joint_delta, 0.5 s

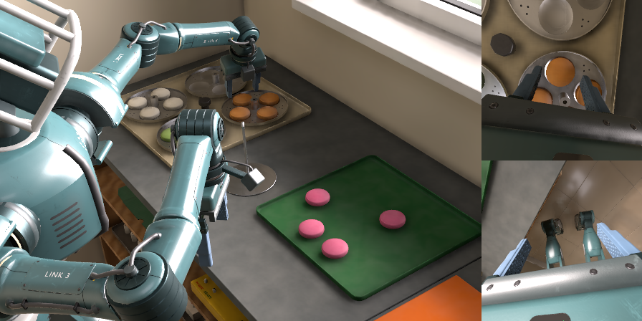R joints 100 16 -78 107 -76 101 -87, 353 0 994, 0 0 -100, 0 -100 0, 110. L joints 60 91 -80 47 -96 71 82, 224 821 813, -16 30 -94, 86 51 1, 64. Torso joints 309. Base. Camera 668 -983 1824, -21 81 -55, 98 19 -9

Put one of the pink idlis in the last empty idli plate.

L522510558702418601680500 B500500500
